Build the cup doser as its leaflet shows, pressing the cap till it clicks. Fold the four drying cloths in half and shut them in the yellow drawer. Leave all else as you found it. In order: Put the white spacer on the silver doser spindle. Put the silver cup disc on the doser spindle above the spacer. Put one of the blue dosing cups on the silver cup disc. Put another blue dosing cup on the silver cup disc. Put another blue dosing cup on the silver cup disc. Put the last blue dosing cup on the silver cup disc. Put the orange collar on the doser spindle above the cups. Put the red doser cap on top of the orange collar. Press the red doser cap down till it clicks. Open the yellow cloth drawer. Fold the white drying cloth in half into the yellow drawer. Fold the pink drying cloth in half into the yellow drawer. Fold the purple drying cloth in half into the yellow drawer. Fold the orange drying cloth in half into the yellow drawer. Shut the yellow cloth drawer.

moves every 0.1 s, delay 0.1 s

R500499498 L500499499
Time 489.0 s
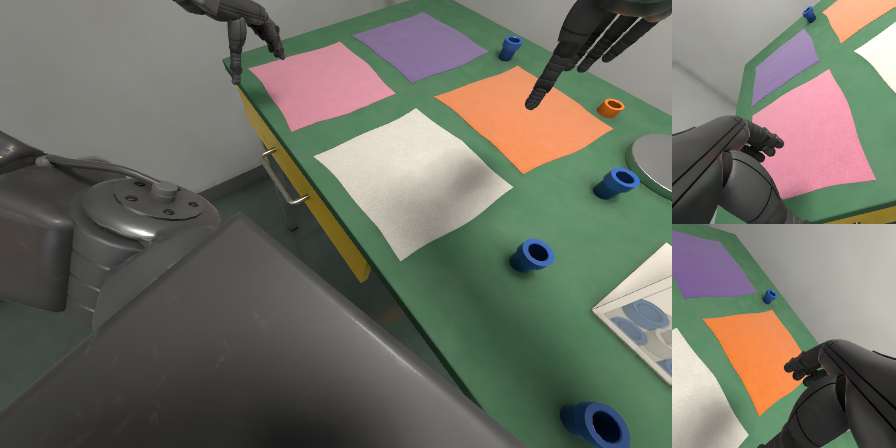C561 R560545325500600500563500578081t513490603i518589604m503590605r489590602l476588586e581490239 L467566366500600500437500422080t513510603i518411604m503410605r489410602l476412586e397520297 E540561

E491498
E468494
E436489
E402483
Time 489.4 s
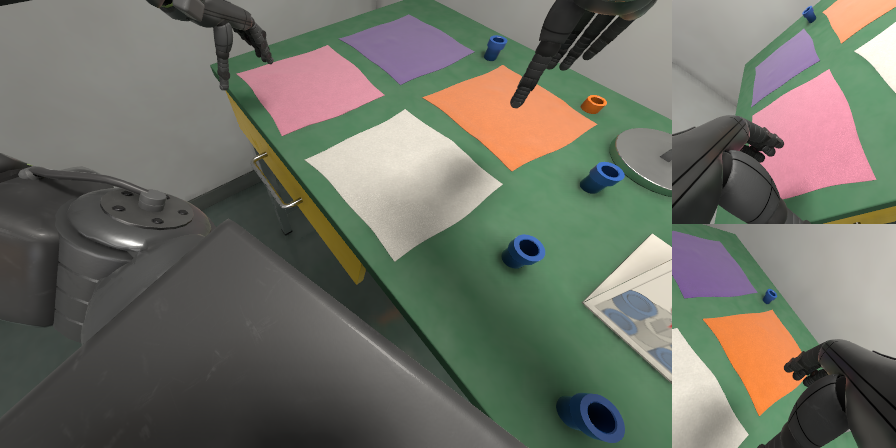C560 R553545328500600500557500582081t513490603i518589604m503590605r489590602l476588586e581490245 L458566363500600500443500418080t513510603i518411604m503410605r489410602l476412586e393521289 E536560

E376478
E361475
R501500499 E360475
E373478
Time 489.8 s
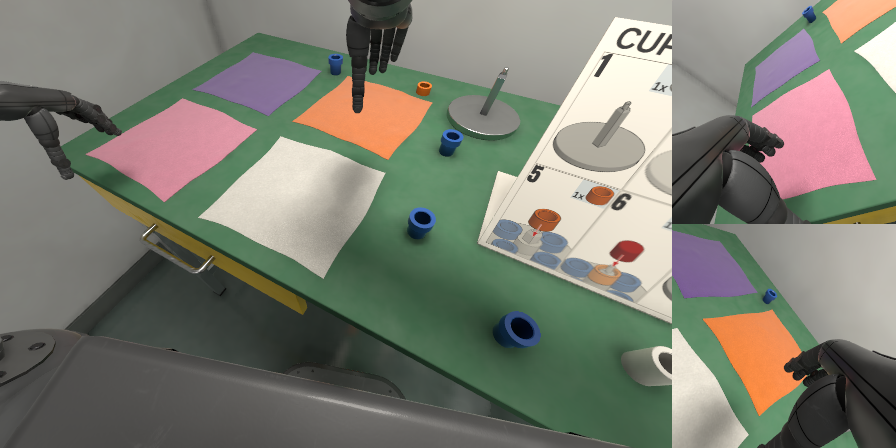C555 R501547341500600500509500600081t513490603i518589604m503590605r489590602l476588586e566492282 L401567323500600500491500400080t513510603i518411604m503410605r489410602l476412586e381522227 E506555

E399482
E434488
hold
hold
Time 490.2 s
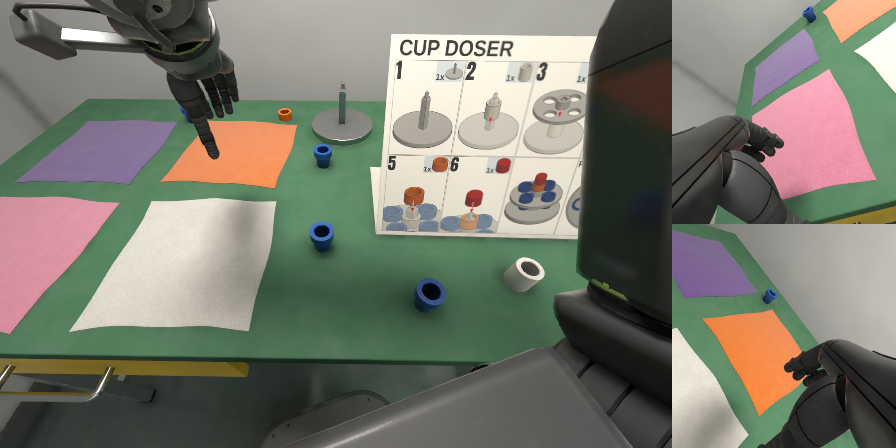C550 R458548330500600500468500595081t513490603i518589604m503590605r489590602l476588586e541493303 L373568274500600500533500405080t513510603i518411604m503410605r489410602l476412586e394523178 E482550

hold
hold
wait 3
E488497
E462490
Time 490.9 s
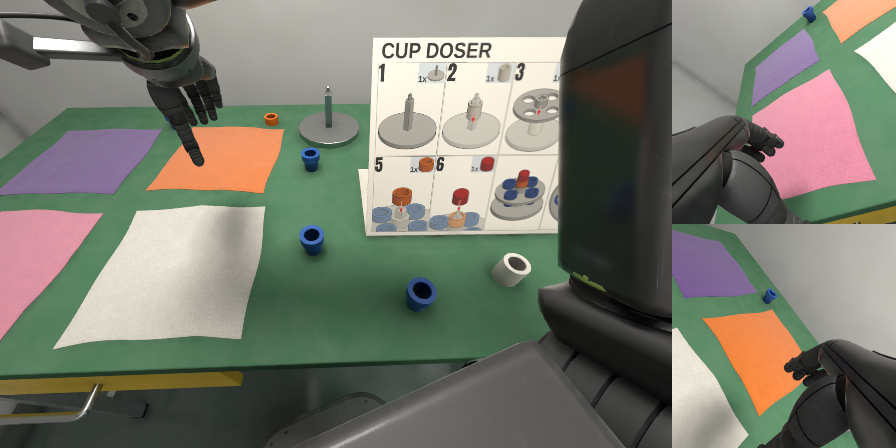C550 R455548329500600500465500594081t513490603i518589604m503590605r489590602l476588586e539493304 L372568270500600500535500406080t513510603i518411604m503410605r489410602l476412586e396523175 E480550

E429480
E399471
E382466
E383466
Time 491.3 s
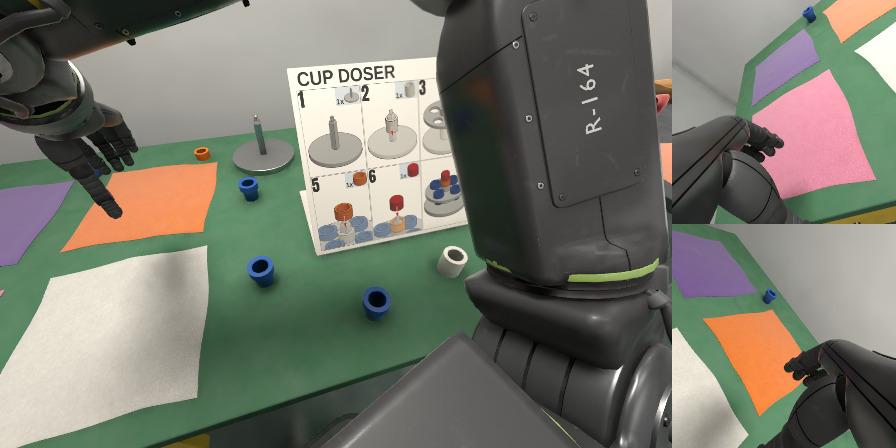C545 R429549310500600500438500579081t513490603i518589604m503590605r489590602l476588586e517494311 L368570229500600500562500421080t513510603i518411604m503410605r489410602l476412586e419525145 E462545

L502499500 E402472
E435482
hold
hold
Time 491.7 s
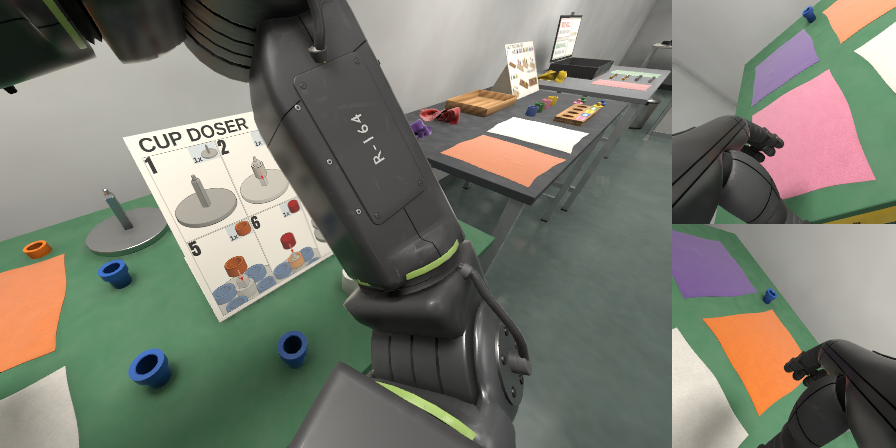C539 R405551277500600500414500551081t513490603i518589604m503590605r489590602l476588586e487496310 L379572179500600500586500450080t513510603i518411604m503410605r489410602l476412586e457527120 E441539

hold
hold
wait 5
Re498497500 L501500500e499497500
Le499494500
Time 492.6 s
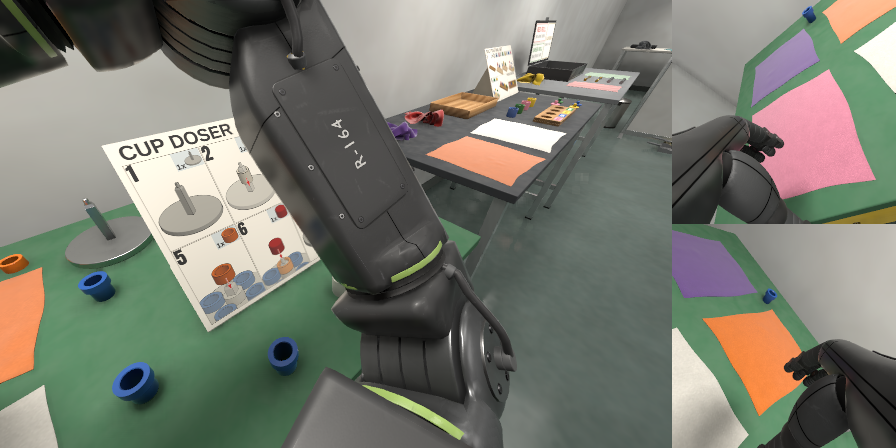C538 R403552272500600500411500547081t513490603i518589604m503590605r489590602l476588586e483497310 L381572173500600500589500454080t513510603i518411604m503410605r489410602l476412586e462527118 E438538

R501500500e497493500 Le499492500
Re497492500 Le499490500
Re497490500 Le499489500
Re496489500 Le498487500
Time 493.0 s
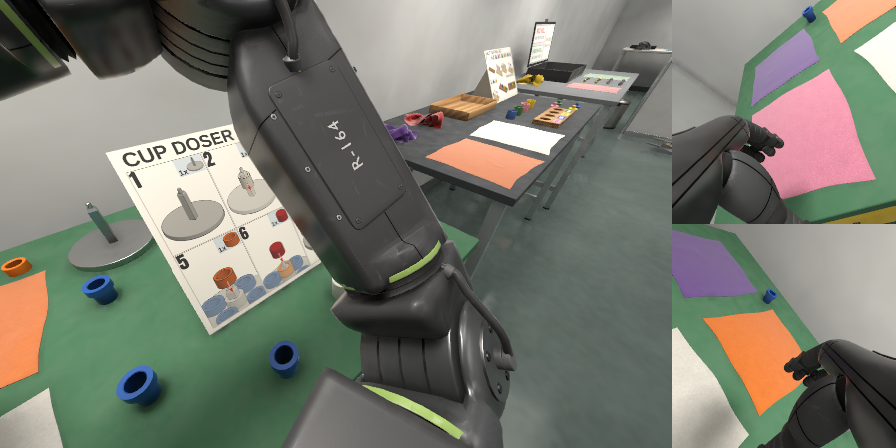C538 R403555272500600500411500546081t513490603i518589604m503590605r489590602l476588586e482498310 L381575173500600500589500454080t513510603i518411604m503410605r489410602l476412586e462527118 E438538

Re496487500 Le498486500
Re495486500 Le497484500
Re494485500 Le497482500
R502500501e493484500 Le496481500
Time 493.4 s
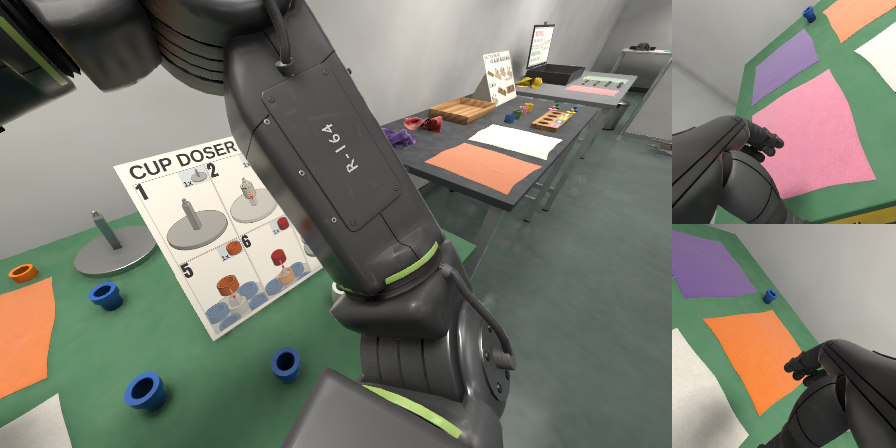C538 R403560272500600500411500546081t513490603i518589604m503590605r489590602l476588586e481499310 L381580173500600500589500454080t513510603i518411604m503410605r489410602l476412586e462528118 E438538

Re493483500 Le495480500
Re492481499 Le494479500
Re491481498 Le493478500
Re490480498 Le492477500
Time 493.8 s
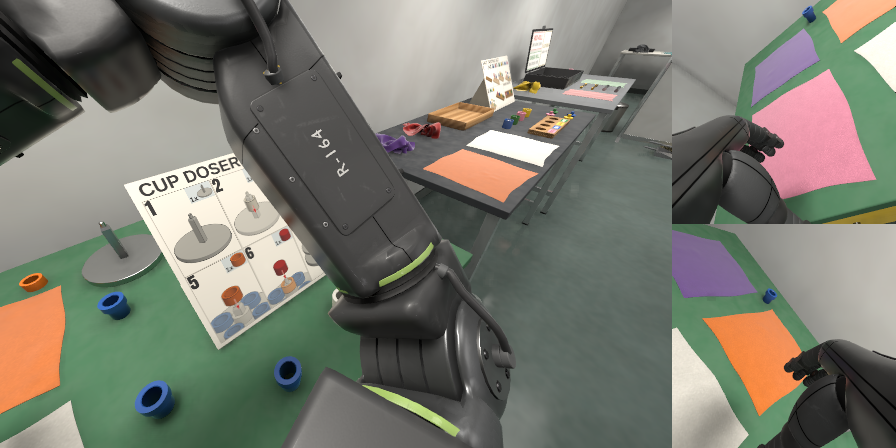C538 R403567272500600500411500547081t513490603i518589604m503590605r489590602l476588586e479500310 L381588173500600500589500454080t513510603i518411604m503410605r489410602l476412586e460529118 E438538

Re490480498 Le491477500
Re489480498 Le491477500
Re489480497 Le490478500
Re488481497 Le489479500
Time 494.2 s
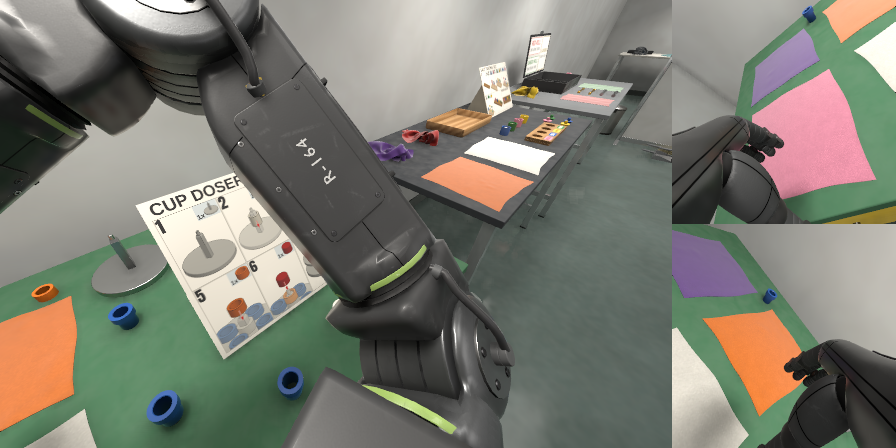C538 R403576272500600500411500547081t513490603i518589604m503590605r489590602l476588586e476503309 L381597173500600500589500454080t513510603i518411604m503410605r489410602l476412586e458530118 E438538

Re488481497 Le489480500
Re488482497 Le489482500
Re488483497 Le489484499
Re488483496 Le489485499
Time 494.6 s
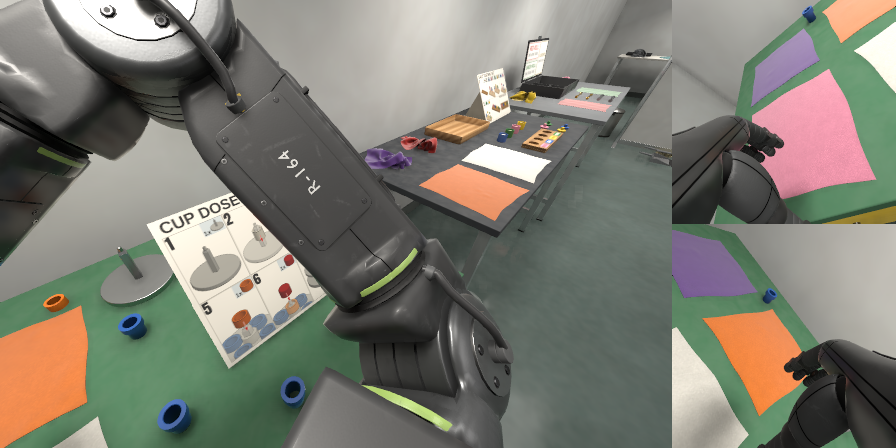C538 R404585272500600500412500547081t513490603i518589604m503590605r489590602l476588586e473505308 L381606173500600500589500454080t513510603i518411604m503410605r489410602l476412586e455532118 E438538

Re487484496 Le489486499
Re487484496 Le489486499
Re487485496 Le489487499
Re487486496 Le489488499
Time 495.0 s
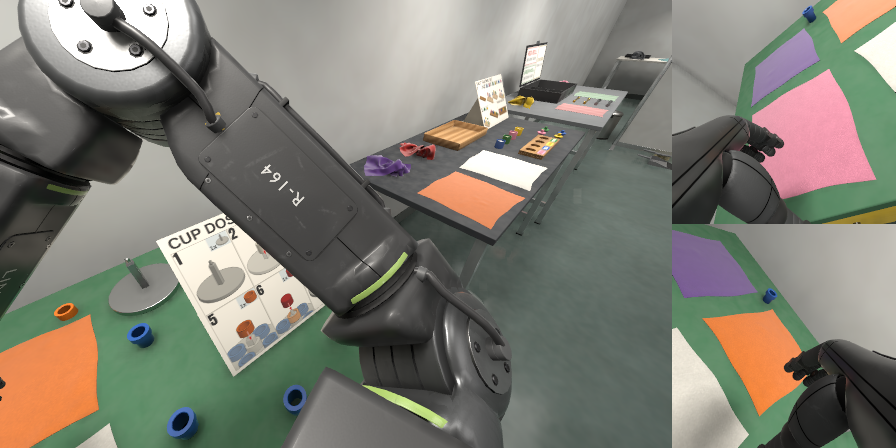C538 R404594272500600500411500546081t513490603i518589604m503590605r489590602l476588586e469509307 L381615173500600500589500454080t513510603i518411604m503410605r489410602l476412586e451536117 E438538

Re487487497 Le489489500
Re487487497 Le489489500
Re487488497 Le489489500
Re487488497 Le489489501
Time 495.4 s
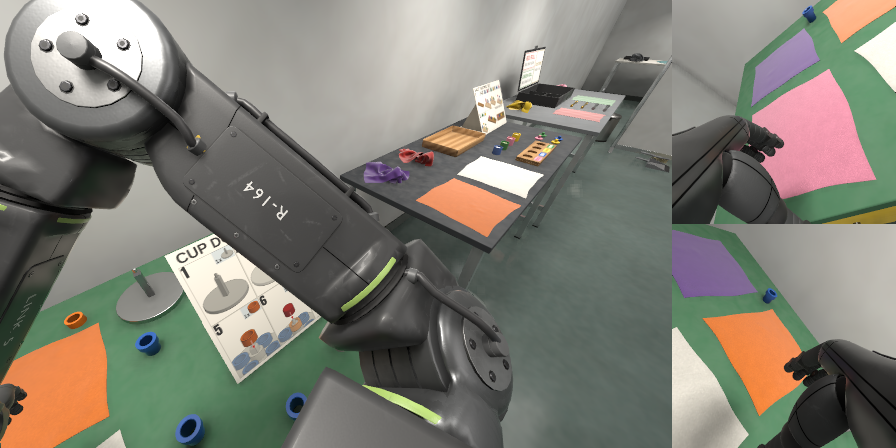C538 R404603272500600500411500546081t513490603i518589604m503590605r489590602l476588586e465513306 L381624173500600500589500454080t513510603i518411604m503410605r489410602l476412586e448541117 E438538

Re487489497 Le490489501
Re487489496 Le490489501
Re487490496 L502499501e489489502
Re488491497 Le490489502
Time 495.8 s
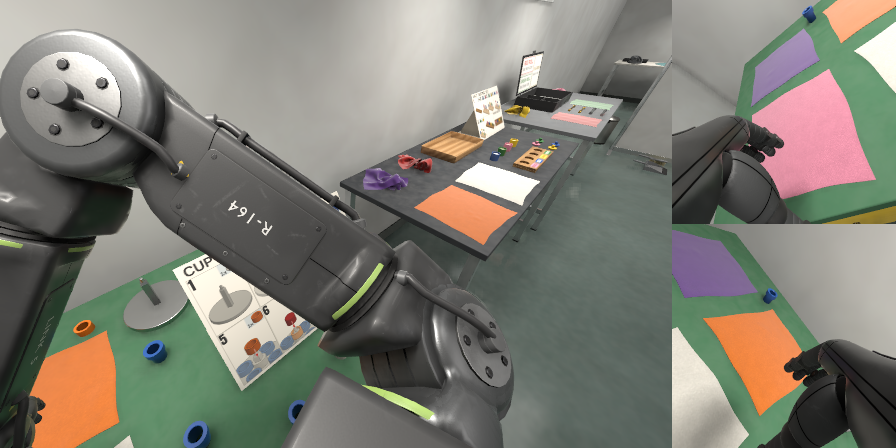C538 R404613272500600500411500546081t513490603i518589604m503590605r489590602l476588586e461518305 L381633173500600500589500454080t513510603i518411604m503410605r489410602l476412586e445547117 E438538

R502499500e490493497 Le491491502
Re491494498 Le492492502
Re493495498 Le493493502
R502498500e494495498 L502498501e494493502
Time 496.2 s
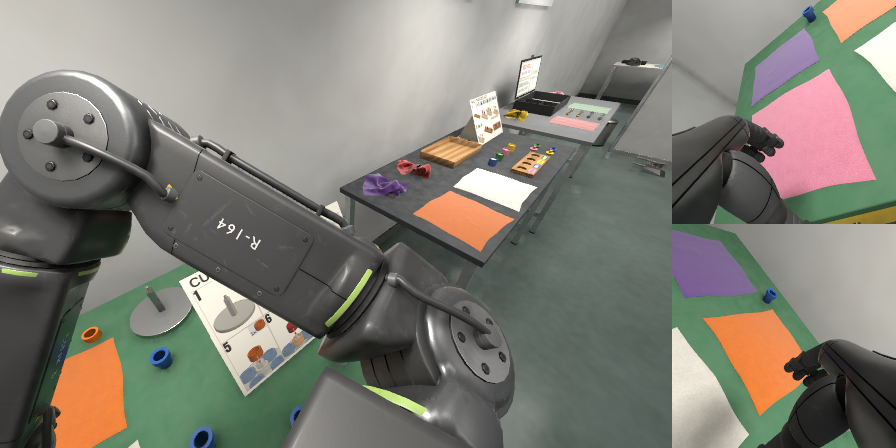C538 R404620272500600500411500546081t513490603i518589604m503590605r489590602l476588586e457523304 L381641173500600500589500454080t513510603i518411604m503410605r489410602l476412586e442551118 E438538

Re495496498 Le495494502
Re495497499 Le495495502
hold
Re497498499 Le497497501
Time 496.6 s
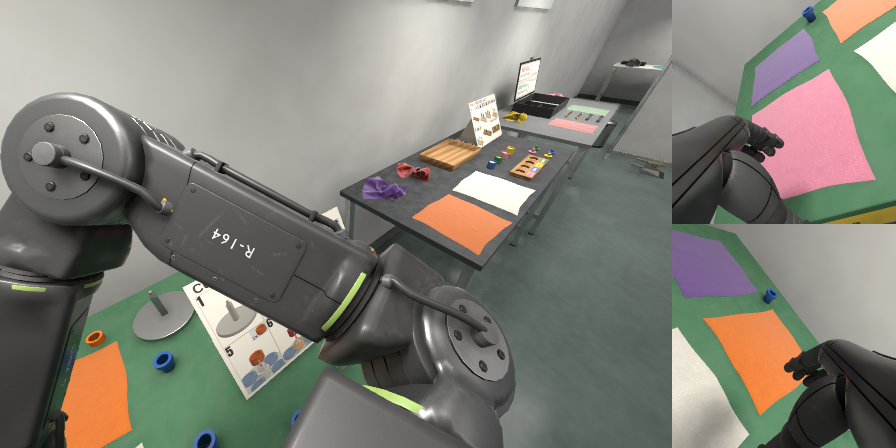C538 R404625272500600500411500546081t513490603i518589604m503590605r489590602l476588586e455526304 L382645173500600500589500454080t513510603i518411604m503410605r489410602l476412586e440553119 E438538

hold
hold
hold
hold
E507503
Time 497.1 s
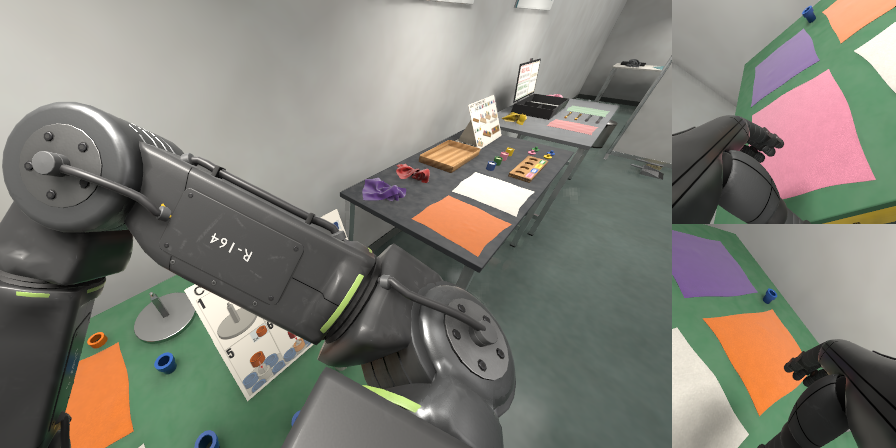C538 R404626272500600500411500546081t513490603i518589604m503590605r489590602l476588586e455527304 L382647173500600500589500454080t513510603i518411604m503410605r489410602l476412586e440554119 E438538

E529513
E557525
E577535
E578535
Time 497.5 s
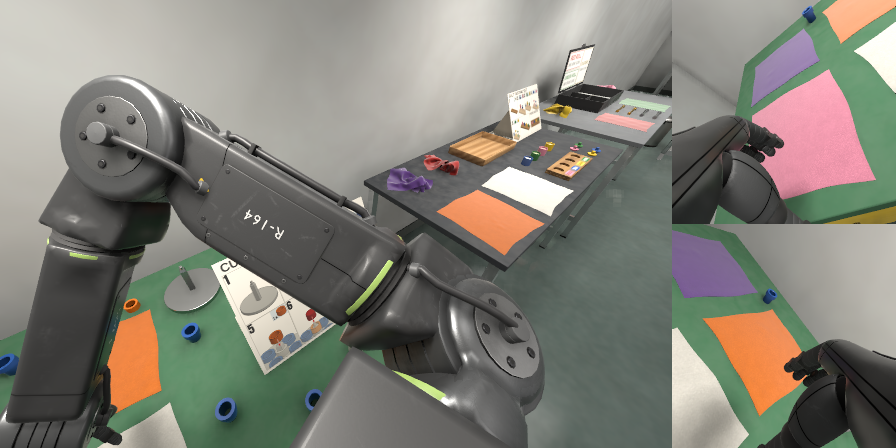C541 R408625282500600500416500555081t513490603i518589604m503590605r489590602l476588586e462526308 L376646185500600500584500445080t513510603i518411604m503410605r489410602l476412586e429553126 E444541

E557526
hold
hold
hold
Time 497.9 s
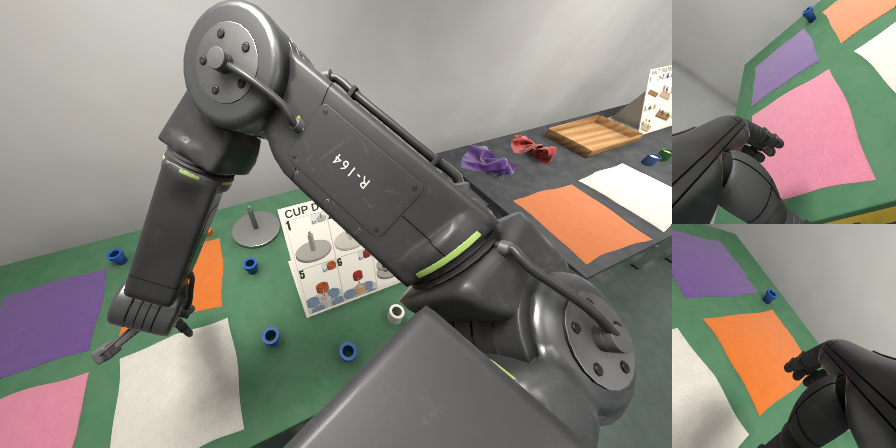C548 R425623307500600500435500576081t513490603i518589604m503590605r489590602l476588586e484524317 L368644223500600500565500424080t513510603i518411604m503410605r489410602l476412586e402551151 E460548

hold
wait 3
B494499494
B482497481
B467495467
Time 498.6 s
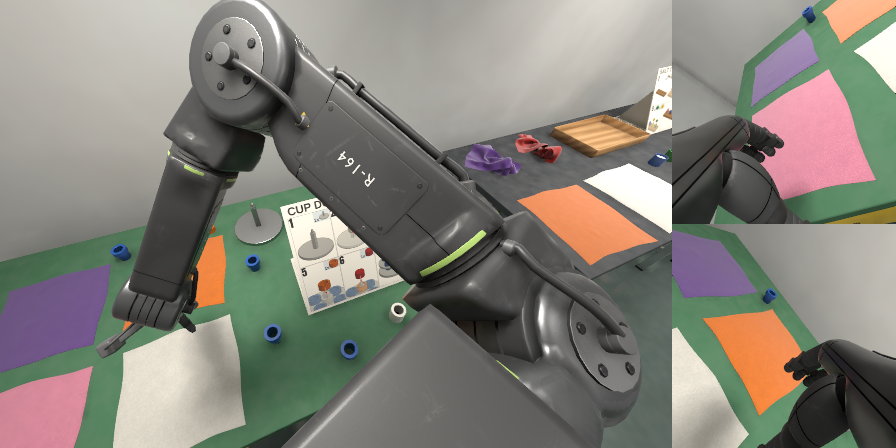C548 R426623307500600500435500576081t513490603i518589604m503590605r489590602l476588586e486524317 L369644224500600500565500424080t513510603i518411604m503410605r489410602l476412586e403551151 E460548

B455494454
B446494446
B442494441
B443493442
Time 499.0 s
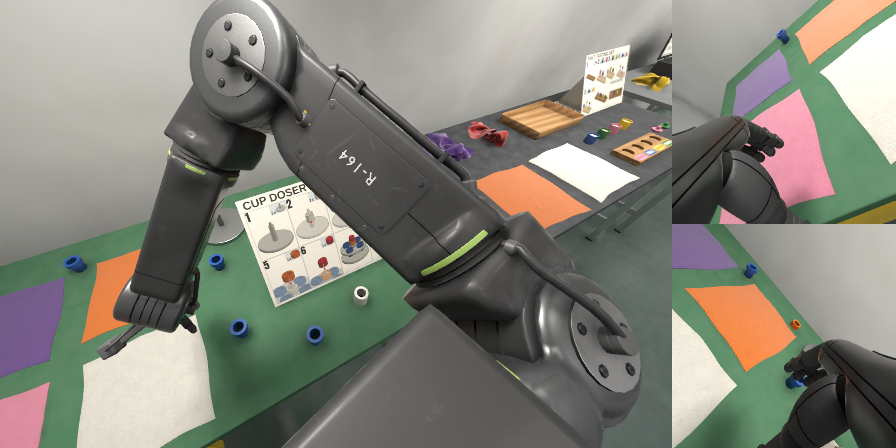C548 R427623306500600500435500576081t513490603i518589604m503590605r489590602l476588586e486523317 L369643223500600500565500424080t513510603i518411604m503410605r489410602l476412586e403550150 E460548

B448494446
B457495455
B469496468
B484497484
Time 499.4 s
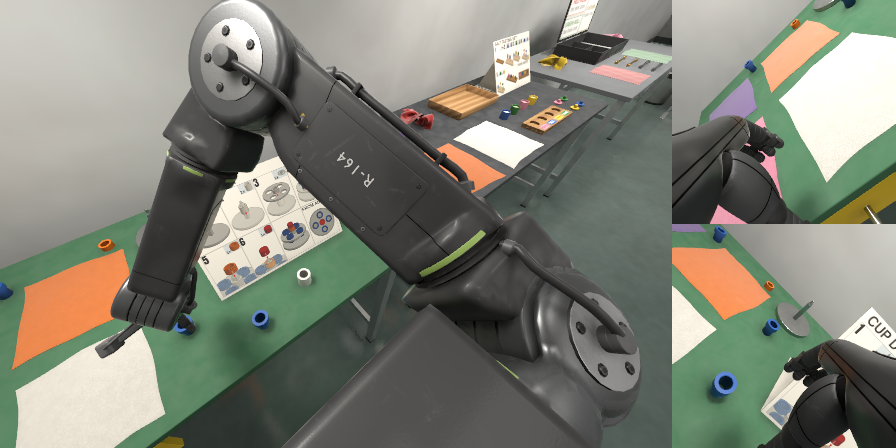C548 R425623307500600500435500576081t513490603i518589604m503590605r489590602l476588586e486524317 L367643224500600500565500424080t513510603i518411604m503410605r489410602l476412586e401551153 E460548

hold
hold
hold
hold
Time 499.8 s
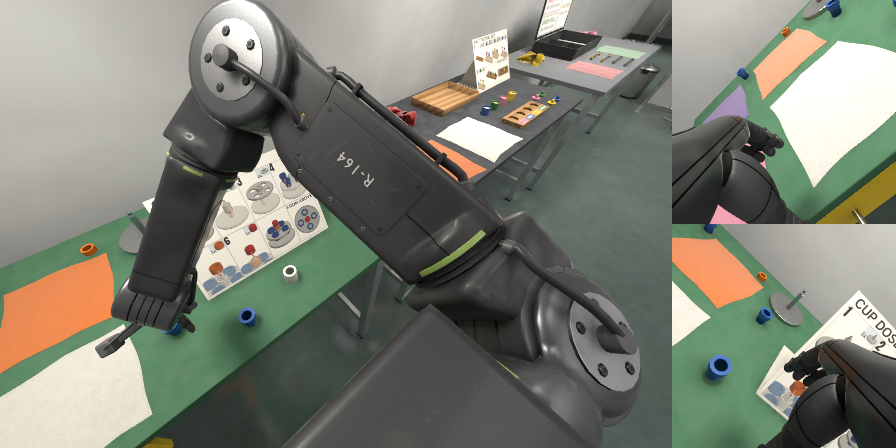C548 R425623307500600500435500576081t513490603i518589604m503590605r489590602l476588586e484524318 L368644224500600500565500424080t513510603i518411604m503410605r489410602l476412586e401551152 E460548

hold
hold
hold
R500500501
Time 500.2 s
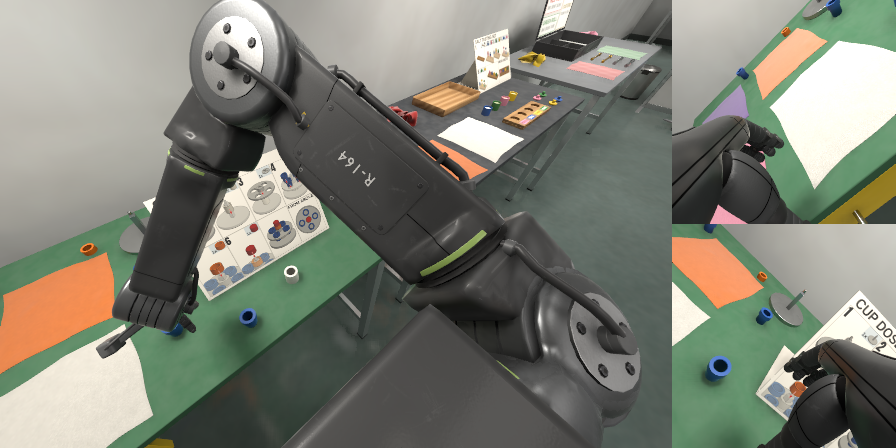C548 R426623307500600500435500576081t513490603i518589604m503590605r489590602l476588586e485524318 L368643224500600500565500424080t513510603i518411604m503410605r489410602l476412586e402551152 E460548

hold
hold
hold
hold
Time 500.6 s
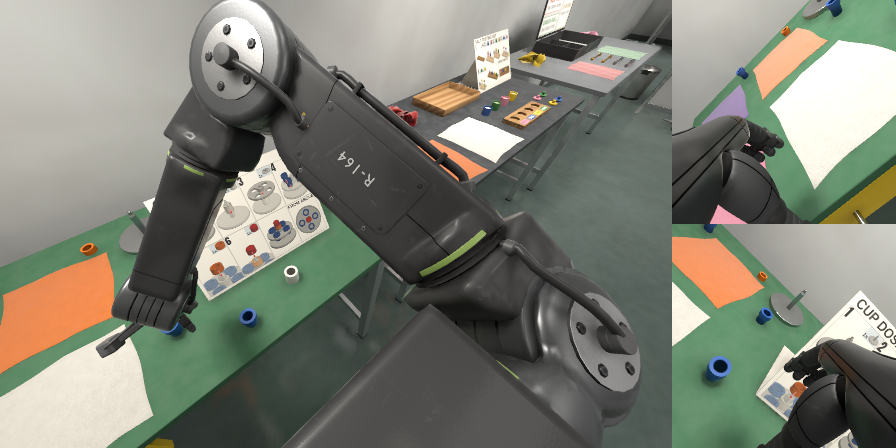C548 R426623307500600500435500576081t513490603i518589604m503590605r489590602l476588586e485524317 L368644224500600500565500424080t513510603i518411604m503410605r489410602l476412586e402551152 E460548

hold
Ri501500500r500491501l500498501
Rm501500500r500464495l502480506
Ri502500500m502500500r502447472l505455497
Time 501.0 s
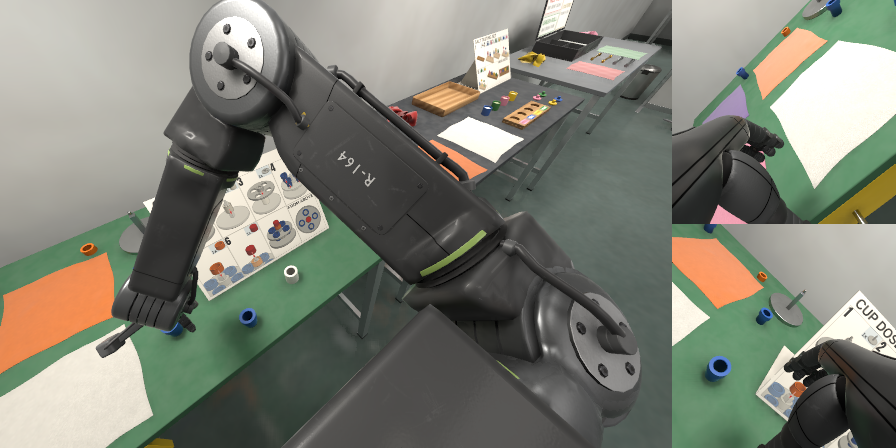C548 R426623307500600500435500576081t513490603i518589604m503590605r489588603l476587586e485524318 L368643224500600500565500424080t513510603i518411604m503410605r489410602l476412586e402551152 E460548

Rr502458456l506449473
Rr502482464l503470461
Rl502491469
Rl500500489
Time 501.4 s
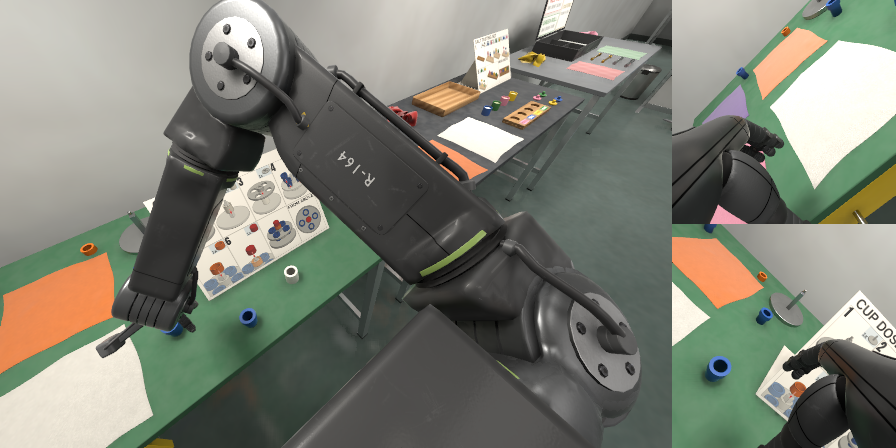C548 R426623307500600500435500576081t513490603i520589604m505590605r491533563l482532564e485524318 L368644224500600500565500424080t513510603i518411604m503410605r489410602l476412586e402551152 E460548

Ri500499500r500501496l500500496
R504501503t500506501i500492501m500494500
R508503507499500501500t500511501m500488500r500500498e507506511
R514506513498500502500t500508501i500493501m500488500e516511523
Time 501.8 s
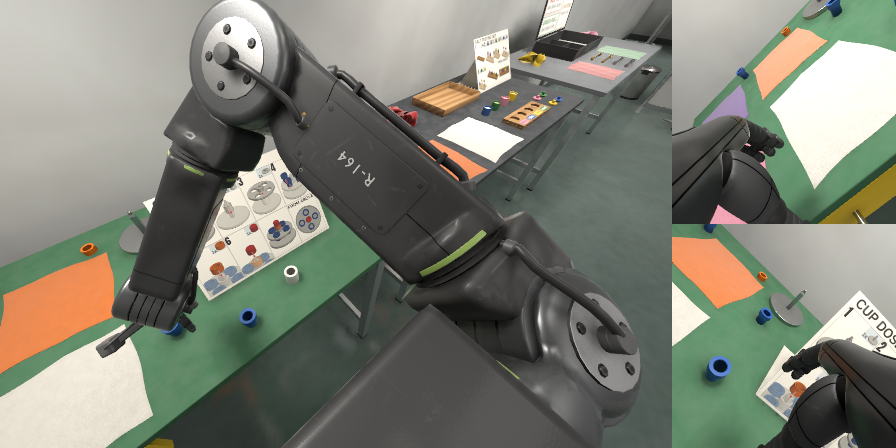C548 R426623307500600500435500576081t513491604i520586605m505588605r491534556l482532551e485524318 L368644224500600500565500424080t513510603i518411604m503410605r489410602l476412586e402551152 E460548

R519508519497500504500t500505500i500495500m500495500e525517533
R525511525496500505500t500505501i500497500m500498500e535523541
R529513529496500505500t501522500i500490501m500491500r500500498l501501498e544530545
R532514531496500505500t500505500i500498500m500497500r500500499l501500500e553535546
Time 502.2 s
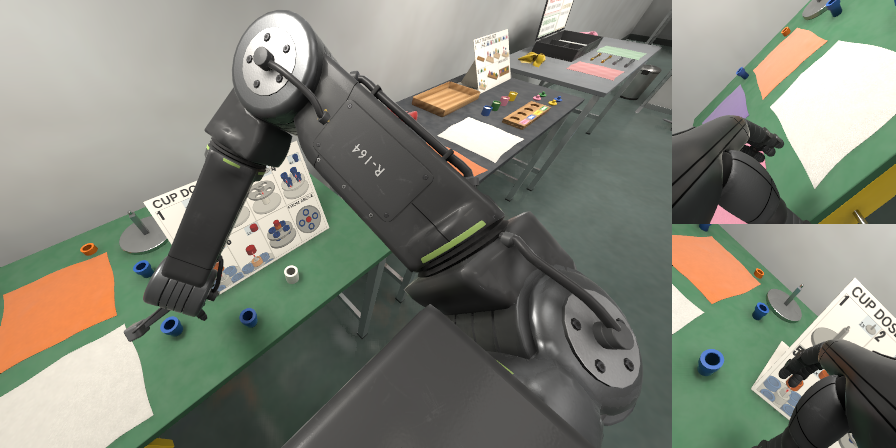C548 R431625313497600497435500576064t513501605i520577605m505578605r492534556l482532550e492529327 L368643224500600500565500424080t513510603i518411604m503410605r489410602l476412586e402551152 E460548

R532515532496500506500t501517498i499491500m500491499r500500498l501500499e558539542
R532515533496500506500t499490499i500504499m500504500r500500501l500500501e563540537
R533515533495500506500e564540529
R533515533495500506500e565538522
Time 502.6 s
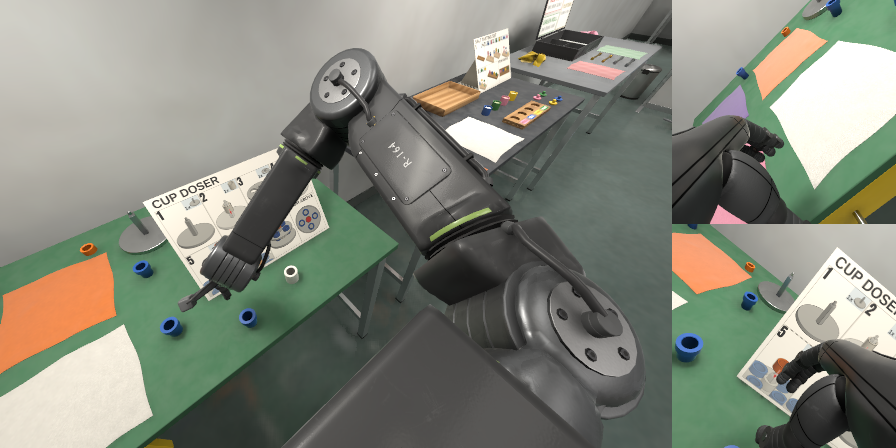C548 R440630323491599492435500576043t513515605i519571606m505570605r492534555l482533549e510540341 L368643224500600500565500424080t513510603i518411604m503410605r489410602l476412586e402551152 E460548

R533516533495500506500e566538516
R533515533496500506500e566536509
R533515534496500506500e562533503
R533515534496500506500e559530498
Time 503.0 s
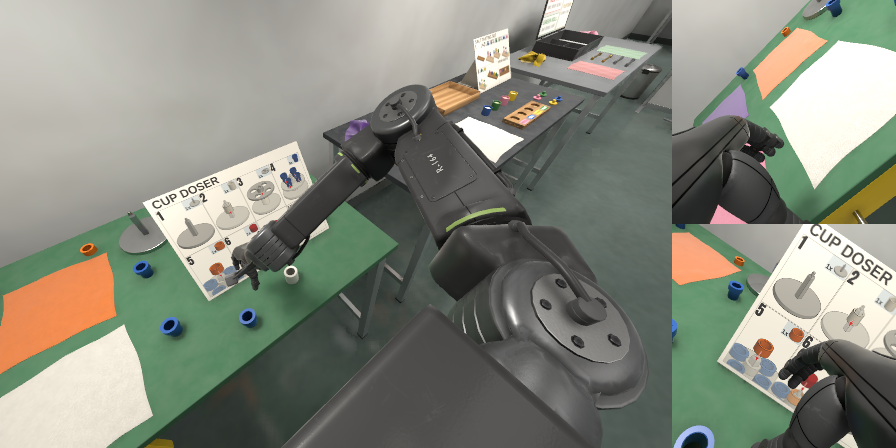C548 R450636334485598486435500576061t512503604i520576605m505576605r492534556l482533550e532553348 L368644224500600500565500424080t513510603i518411604m503410605r489410602l476412586e402551152 E460548

R533515534496500506500e553526494
R531515532496500506500e545518493
R529514530496500505500e538514492
R525511525497500504500e529510493
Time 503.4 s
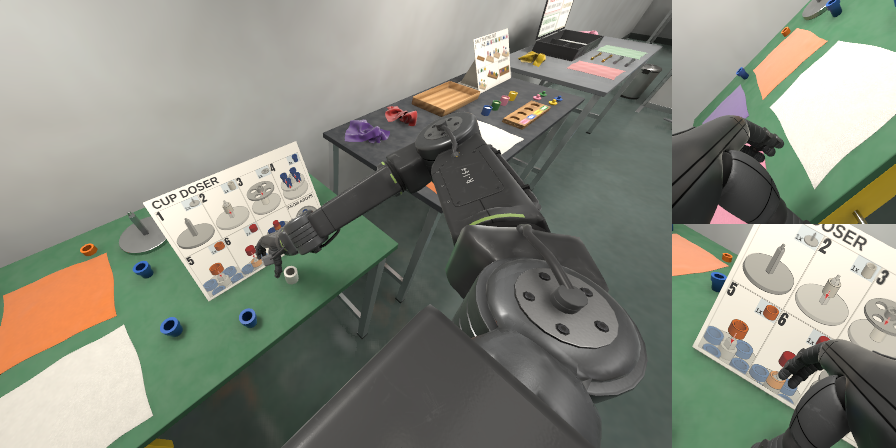C548 R459640343479596482435500576061t512503604i520576605m505576605r492534556l482533550e550562347 L368644224500600500565500424080t513510603i518411604m503410605r489410602l476412586e401551152 E460548

R520509520497500504500
R514506514
R508503507
hold
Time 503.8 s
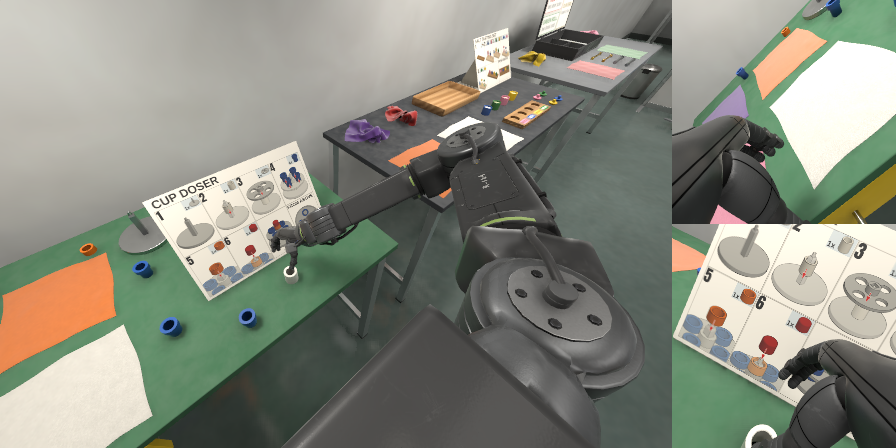C548 R467644352474594478434500575061t512503604i520576605m505576605r492534556l482533550e558564345 L368643224500600500565500424080t513510603i518411604m503410605r489410602l476412586e401551151 E460548

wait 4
R501499499
hold
hold
R501503499t500503500i500496500m500497500
R502506499t501512500i500494500m500495499r500500499l500500499
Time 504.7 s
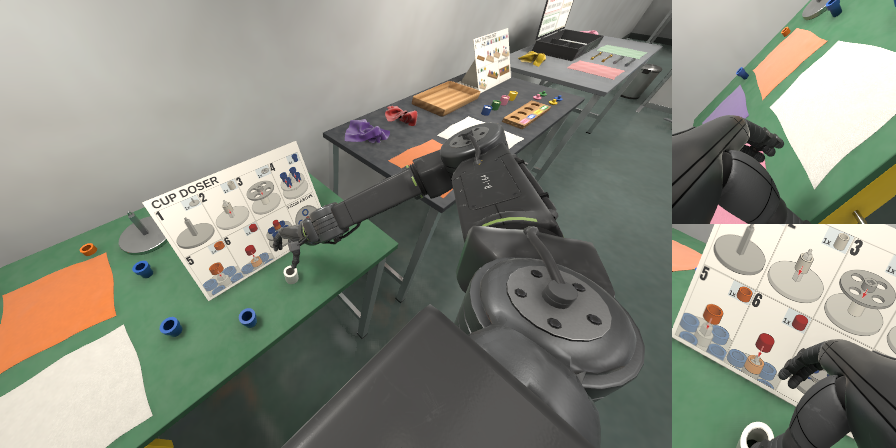C548 R467644353474594478434500575061t512503604i520576605m505576605r492534556l482533550e559564345 L368643224500600500565500424080t513510603i518411604m503410605r489410602l476412586e401551152 E460548

R502512499t500503500i500498500m500498500r500501500l501500500
R502516499t500499500r500501500e498514498
R502520498i500501500r500500501e498518497
R502522499e497519497
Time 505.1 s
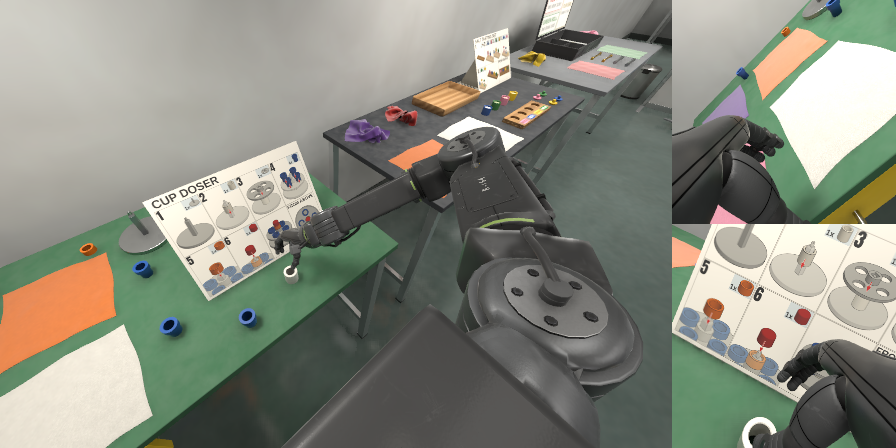C548 R468648353474594477434500575053t513508604i520573605m505573605r492534555l483533550e558566345 L368643224500600500565500424080t513510603i518411604m503410605r489410602l476412586e401551152 E460548

R502524498e497521496
R502524499e498522495
R502523499r500500499e500524493
R502521499e500522493
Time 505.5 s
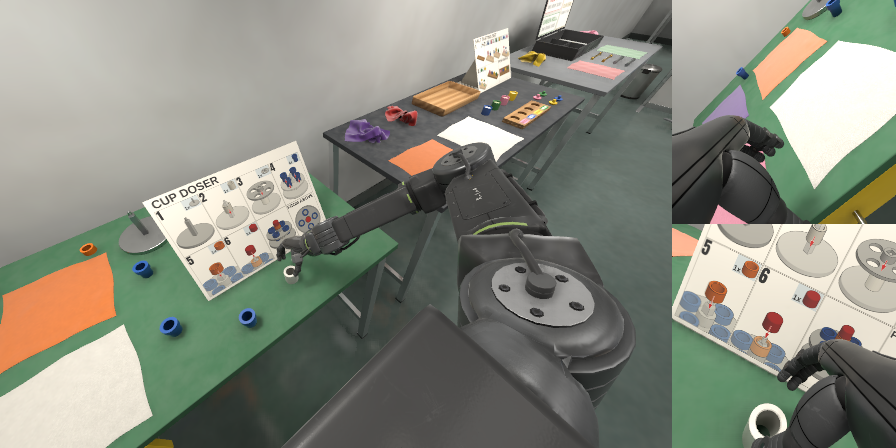C548 R468655352474594477434500575055t512506604i520573605m505573605r492534556l483533550e558573343 L368643224500600500565500424080t513510603i518411604m503410605r489410602l476412586e401551152 E460548

R502517499e500518494
R501513499e500514495
hold
hold
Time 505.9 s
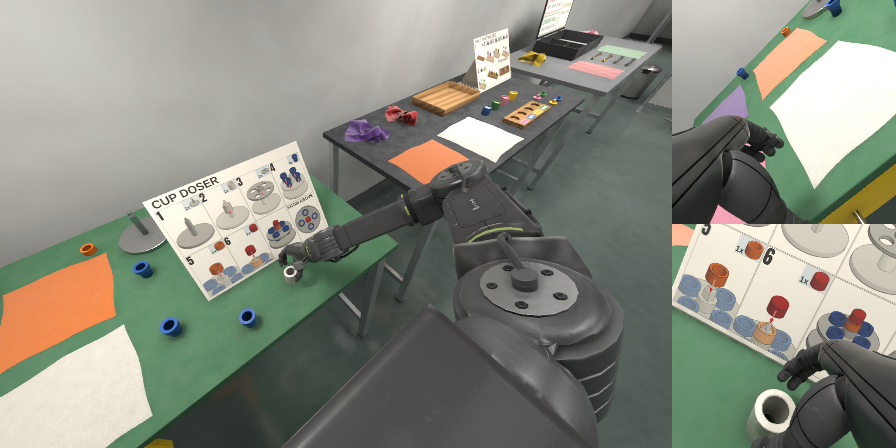C548 R468661352474594477434500575055t512506604i520573605m505573605r492534555l483533550e558579341 L368643224500600500565500424080t513510603i518411604m503410605r489410602l476412586e401551152 E460548

hold
hold
Rt500503500i500497500m500497500
Rt500505500i500495500m500495500
Rt500505500i500495500m500495500
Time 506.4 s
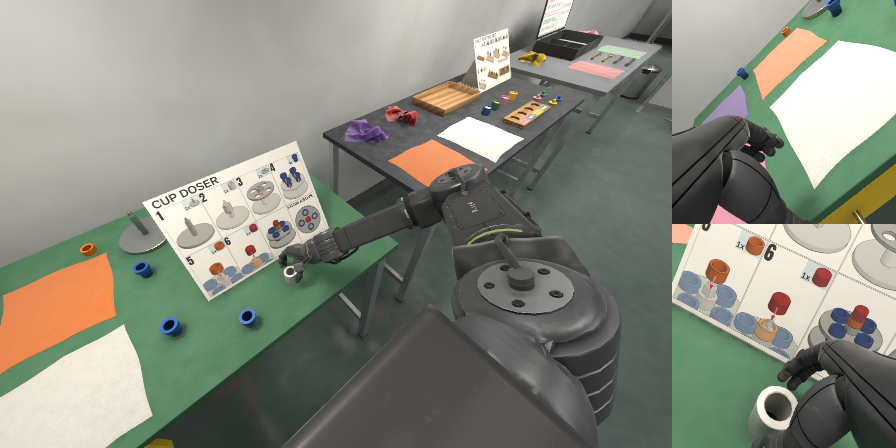C548 R468663352474594477434500575054t512506604i520572605m505573605r492534555l483533550e558580341 L368643224500600500565500424080t513510603i518411604m503410605r489410602l476412586e401551152 E460548

Rt500505500i500495500m500495500
Rt500504500i500495500m500495500
Rt500504500i500495500m500495500
Rt500504500i500495500m500495500
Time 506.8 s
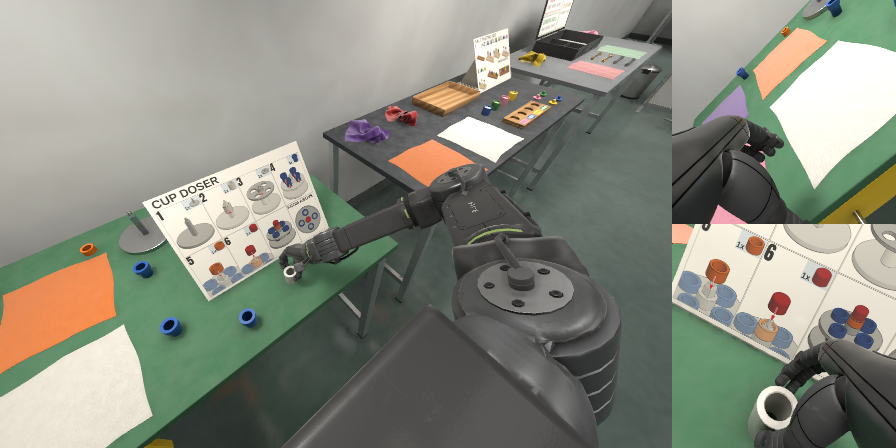C548 R468663352474594478434500575043t513512604i520567605m505567605r492534555l483533550e558580341 L368643224500600500565500424080t513510603i518411604m503410605r489410602l476412586e401551152 E460548

Rt500504500i500495500m500495500
Rt500504500i500495500m500495500
Rt500499500i500498500m500499500
Rt501510498i500496499m500496498r500500499l500500499
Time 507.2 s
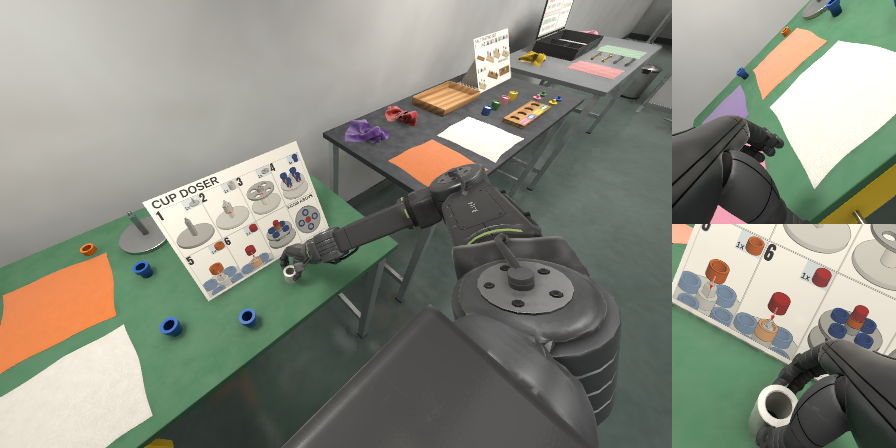C548 R468663352474594478434500575034t513514605i520560605m505561606r492534555l483533550e558580341 L368643224500600500565500424080t513510603i518411604m503410605r489410602l476412586e401551152 E460548

Rt502521495i499492498m500491496r500500497l500500498
Rt502528492i499488497m500488496l500500498
Rm500488496l500500498
Rt502527492i498487496m499486495r500500498l500500498
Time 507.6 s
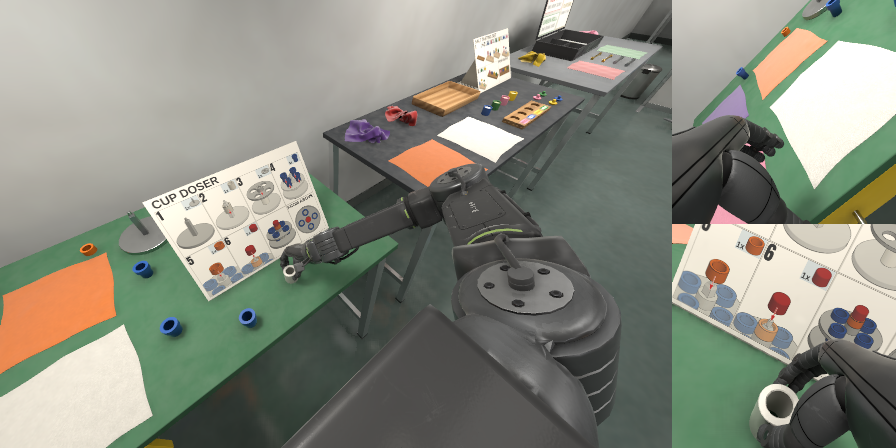C548 R468663352474594478434500575030t513517604i520560605m505560605r492534553l482533548e558580341 L368643224500600500565500424080t513510603i518411604m503410605r489410602l476412586e401551152 E460548

Rt502526492r500500498
Rr500500498l501500498
hold
Rt502527492i499487497m500487496r500500498l500501498
hold
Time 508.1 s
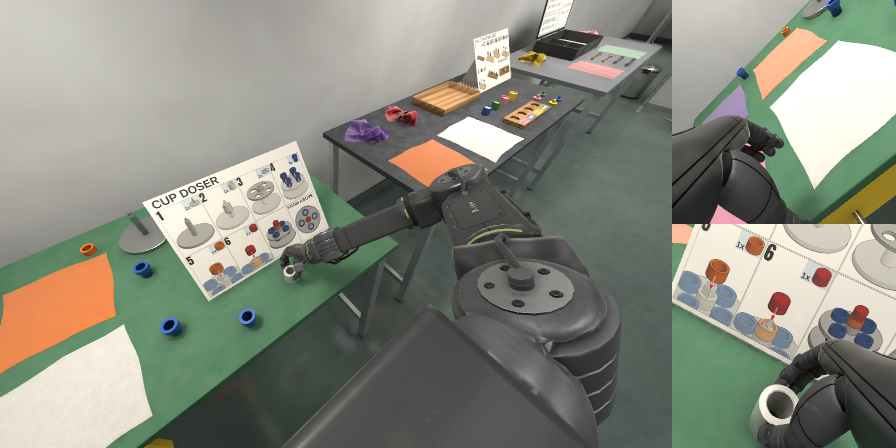C548 R468663352474594478434500575030t513517604i519559605m504560605r492534551l483533546e558580341 L368643224500600500565500424080t513510603i518411604m503410605r489410602l476412586e401551152 E460548

hold
R501494499r500501498l500501499
R501488499
R501479500
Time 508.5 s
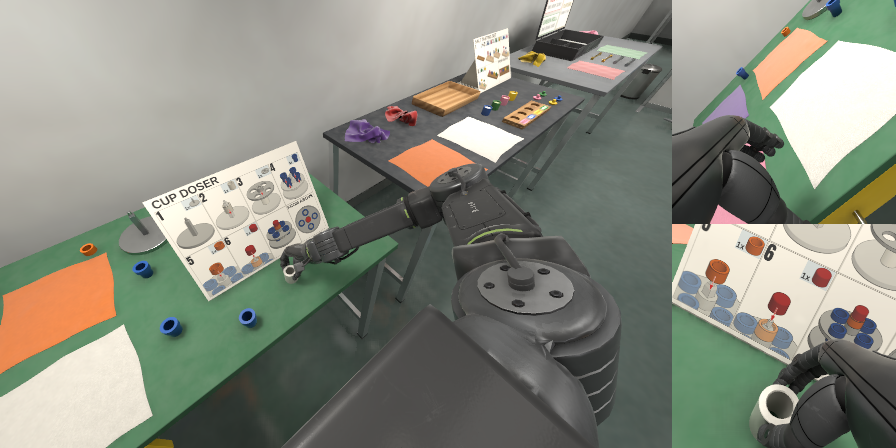C548 R468662352474594477434500575030t513517604i520559605m504560605r492534549l482534544e558580341 L368643224500600500565500424080t513510603i518411604m503410605r489410602l476412586e401551152 E460548

R501472499
R501466499500503500500r499501499l500500499
R500461499500505500500
R498459498500507500500
